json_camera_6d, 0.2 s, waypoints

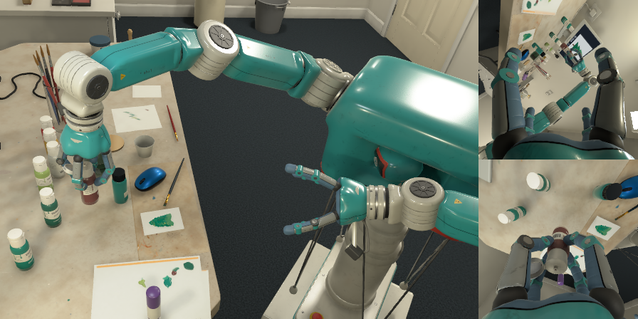R -289 35 811, -19 78 60, 98 20 5, 24, tips 0 -18 122, 19 0 122, 0 19 122, -18 0 122. L 100 73 775, -97 -1 24, -20 63 -75, 126, tips 0 73 123, 73 0 123, 0 -73 123, -73 0 123. Camera 770, 11 -75 -65
{"right": {"position": [-0.289, 0.035, 0.811], "rotation": [0.077, -0.599, 0.797, 0.979, 0.197, 0.053], "gripper": 0.024, "thumb": [0.000, -0.018, 0.122], "index": [0.019, 0.000, 0.122], "middle": [0.000, 0.019, 0.122], "ring": [-0.018, 0.000, 0.122]}, "left": {"position": [0.100, 0.073, 0.775], "rotation": [0.144, 0.779, 0.610, -0.196, 0.627, -0.754], "gripper": 0.126, "thumb": [0.000, 0.073, 0.123], "index": [0.073, 0.000, 0.123], "middle": [0.000, -0.073, 0.123], "ring": [-0.073, 0.000, 0.123]}}

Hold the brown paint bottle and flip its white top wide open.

{"right": {"position": [-0.304, 0.067, 0.840], "rotation": [0.034, -0.604, 0.796, 0.980, 0.175, 0.091], "gripper": 0.009, "thumb": [0.000, 0.007, 0.105], "index": [-0.016, -0.002, 0.097], "middle": [0.001, -0.016, 0.097], "ring": [0.017, -0.002, 0.095]}, "left": {"position": [0.100, 0.073, 0.775], "rotation": [0.143, 0.779, 0.610, -0.196, 0.626, -0.754], "gripper": 0.126, "thumb": [0.000, 0.073, 0.123], "index": [0.073, 0.000, 0.123], "middle": [0.000, -0.073, 0.123], "ring": [-0.073, 0.000, 0.123]}}
